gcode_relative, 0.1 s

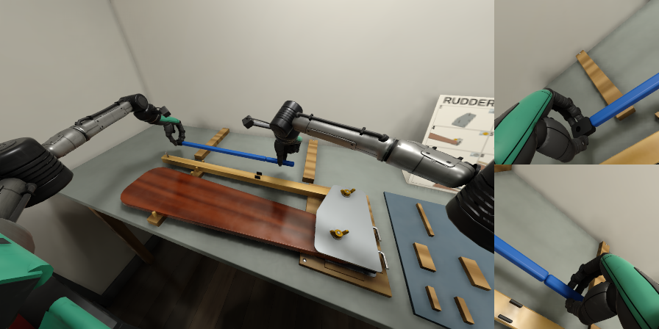R 611 96 93, -1 0 -100, 100 0 -1, 11, tips 16 32 124, 24 58 125, 7 58 125, -10 42 56, -22 41 51. L 619 552 92, 0 -1 -100, -100 1 0, 19, tips 16 -30 124, 23 -63 126, 6 -64 125, -10 -43 56, -22 -42 51. Base. Head 21 31. Camera 141 32 445, 73 30 -62, 35 -94 -4

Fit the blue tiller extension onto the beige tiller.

T1 G91 G1 X-0.9 Y4.4 Z-0.8 A0.0 B0.0 C0.0 S0.0
T2 G91 G1 X-1.7 Y5.0 Z-0.7 A0.0 B0.0 C0.0 S3.9
